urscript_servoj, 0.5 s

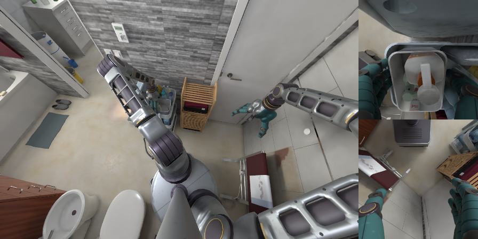R joints -14 47 16 96 -37 54 -37, 647 85 1119, 0 0 -100, 0 100 0, 202, tips 0 -119 232, 37 116 235, 0 116 235, -37 116 235. L joints 97 52 33 90 -58 36 -167, 219 837 795, -1 -1 -100, 70 71 -2, 171, tips 0 101 232, 37 -99 234, 0 -99 234, -37 -98 234. Torso joints 241. Camera 10 58 1923, 25 37 -89, 83 -56 0
servoj([-0.2408, 0.8150, 0.2830, 1.6777, -0.6543, 0.9489, -0.6535]) # right
rq_move(0) # right
set_thumb([0.000, -0.119, 0.232]) # right
set_index([0.037, 0.116, 0.235]) # right
set_middle([0.000, 0.116, 0.235]) # right
set_ring([-0.037, 0.116, 0.235]) # right
servoj([1.6864, 0.9120, 0.5846, 1.5772, -1.0138, 0.6282, -2.9108]) # left
rq_move(38) # left
set_thumb([0.000, 0.101, 0.232]) # left
set_index([0.037, -0.099, 0.234]) # left
set_middle([0.000, -0.099, 0.234]) # left
set_ring([-0.037, -0.098, 0.234]) # left
set_torso([0.241])

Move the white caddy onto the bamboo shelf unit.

servoj([1.6895, 0.9079, 0.5818, 1.5875, -1.0199, 0.6098, -2.9040]) # left
rq_move(70) # left
set_thumb([0.000, 0.083, 0.234]) # left
set_index([0.037, -0.086, 0.236]) # left
set_middle([0.000, -0.085, 0.236]) # left
set_ring([-0.037, -0.086, 0.236]) # left
